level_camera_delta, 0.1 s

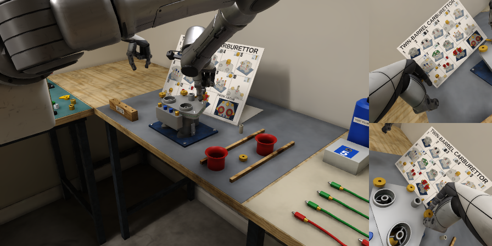R 53 400 1019, 0 100 0, 33 0 94, 9, tips 16 33 134, 17 68 136, 7 48 68, -11 46 60. L -184 354 1233, 0 100 0, -82 0 -57, 22, tips 14 -24 134, 17 -77 135, 7 -46 80, -11 -43 71. Base. Camera 537, -1 45 89, 100 2 0

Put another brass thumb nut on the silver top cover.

R501500499500500500491t502518494i503482494m500500500r500499501 L500500499500500500501t500500500i500500500m500500500r500500500 B500500500
